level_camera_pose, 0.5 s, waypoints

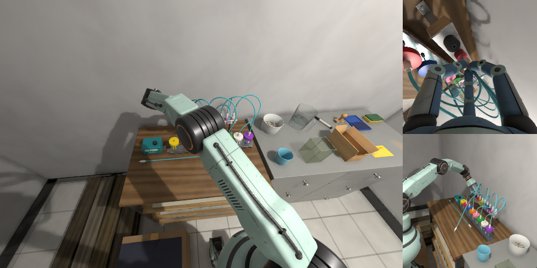R -88 554 608, 50 75 42, 57 -66 49, 7, tips 0 -16 147, 9 3 144, -9 3 144. Base. Head -6 50. Camera 1552, 0 77 64, 100 0 0
R478638402550575542557434549007t500500500i500500500m500500500 B500500500 E500500

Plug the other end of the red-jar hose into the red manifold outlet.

R478642402550576542557435549000i487498494m514497493
